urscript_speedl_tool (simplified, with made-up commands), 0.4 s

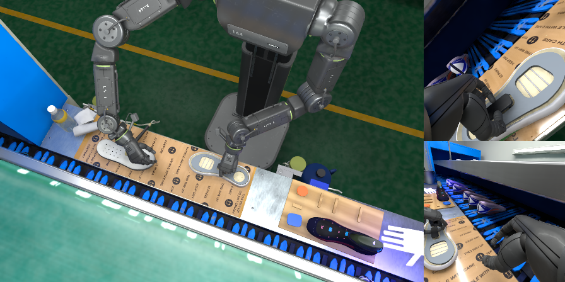R -235 1101 364, 57 82 5, 23 -10 -97, 12, tips 13 22 105, 13 57 105, 6 36 62, -8 33 55, -18 32 50. L 26 1222 353, 0 100 0, 36 0 93, 9, tips 14 -23 91, 15 -53 92, 5 -38 53, -9 -36 47, -18 -35 43. Base. Camera 1252, -2 93 36, 100 2 0

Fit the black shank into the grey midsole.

right: speedl(in_tool([0.000, 0.000, 0.000, 0.00, 0.00, 0.00]), a=5)
right: rq_move(216)
right: set_thumb([0.000, 0.000, 0.000])
right: set_index([0.000, 0.000, 0.000])
right: set_middle([0.000, 0.000, 0.000])
right: set_ring([0.000, 0.000, 0.000])
right: set_little([0.000, 0.000, 0.000])
left: speedl(in_tool([0.000, -0.004, 0.024, 0.00, 0.00, -0.04]), a=5)
left: rq_move(255)
left: set_thumb([0.000, 0.000, 0.000])
left: set_index([0.000, 0.000, 0.000])
left: set_middle([0.000, 0.000, 0.000])
left: set_ring([0.000, 0.000, 0.000])
left: set_little([0.000, 0.000, 0.000])
set_base([0.000, 0.000, 0.000])
